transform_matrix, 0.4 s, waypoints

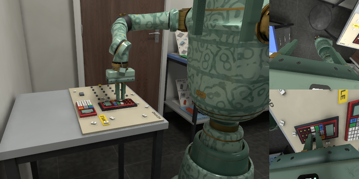R 452 -150 44, 0 0 -100, 100 -1 0, 11. L 431 344 350, 0 0 -100, 0 -100 0, 110. Base. Camera 720 652 372, -36 -87 -33, -93 38 2
right matrix: 0.010 1.000 0.002 0.452 1.000 -0.010 -0.001 -0.150 -0.001 0.002 -1.000 0.044; gripper: 0.011
left matrix: 1.000 0.001 -0.002 0.431 0.001 -1.000 0.000 0.344 -0.002 0.000 -1.000 0.350; gripper: 0.110
base: 0.000 0.000 0.000

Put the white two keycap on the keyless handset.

right matrix: 0.002 1.000 0.002 0.452 1.000 -0.002 -0.002 -0.151 -0.002 0.002 -1.000 0.040; gripper: 0.008
left matrix: 1.000 0.001 -0.002 0.431 0.001 -1.000 -0.001 0.344 -0.002 0.001 -1.000 0.350
